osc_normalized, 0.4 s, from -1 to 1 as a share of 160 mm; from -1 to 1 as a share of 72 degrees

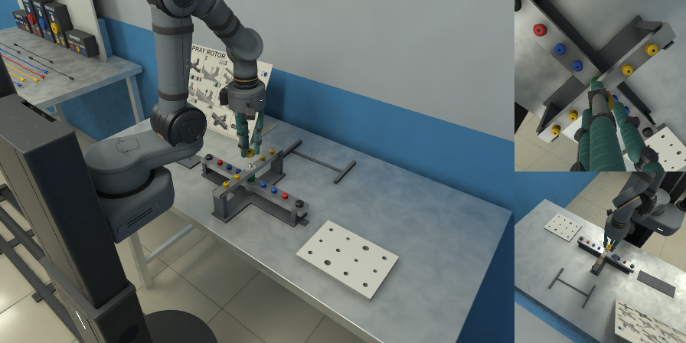R 408 -99 162, -1 -3 -100, 100 0 -1, 31. Base. Camera -274 -706 777, 61 51 -61, 64 -77 -1

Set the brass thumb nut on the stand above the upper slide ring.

[-0.033, -0.040, -0.031, -0.001, -0.011, -0.005, 0.70, 0.000, 0.000, 0.000]
